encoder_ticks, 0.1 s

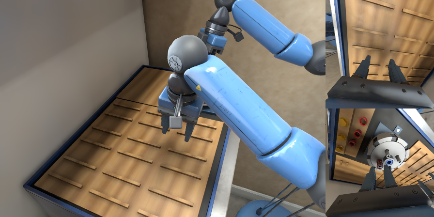R joints -11 11 112 16 -108 -38, 506 -71 120, 18 30 -94, -83 56 2, 25. L joints -4 -2 123 0 -113 -71, 426 189 81, 13 -1 -99, 96 25 13, 52. Torso joints 832. Base. Camera 208 501 476, 49 -59 -64, -80 -60 -6
1919,2175,3320,2228,817,1619,25,2000,2026,3443,2050,764,1238,52,832,0,0,2048

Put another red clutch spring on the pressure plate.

1926,2146,3369,2190,820,1723,25,1999,2025,3444,2050,763,1239,52,832,0,0,2048
